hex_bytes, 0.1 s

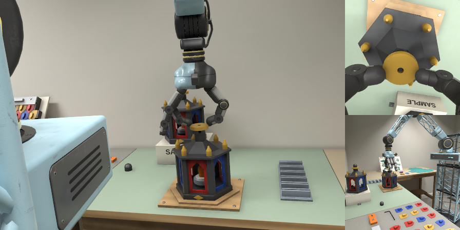R 54 217 903, -1 100 1, -99 -1 12, 39, tips 0 -35 159, 30 95 176, 0 27 160, -30 103 173. Camera 423, -2 20 98, 100 8 0

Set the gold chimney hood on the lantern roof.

7FE80082D800800800D6D800800800800800800800800800800800800
